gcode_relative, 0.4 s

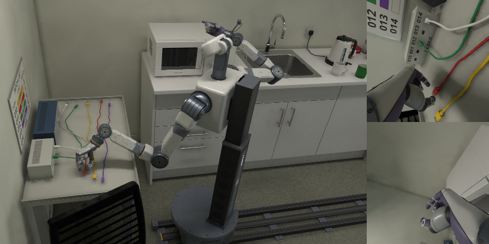R 341 -407 573, 62 69 37, 77 -63 -12, 14, tips 15 26 125, 16 67 125, 6 44 75, -10 40 66, -21 39 59. L 485 570 35, -31 43 -85, -81 -58 0, 15, tips 15 -25 124, 15 -68 125, 7 -43 74, -10 -40 66, -22 -40 59. Base. Camera -519 1539 1303, 36 -74 -57, -87 -49 8

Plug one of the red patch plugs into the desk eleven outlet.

T1 G91 G1 X0.0 Y0.0 Z0.0 A0.0 B0.0 C0.0 S14.3
T2 G91 G1 X0.7 Y0.0 Z-18.5 A0.1 B0.4 C0.1 S15.2
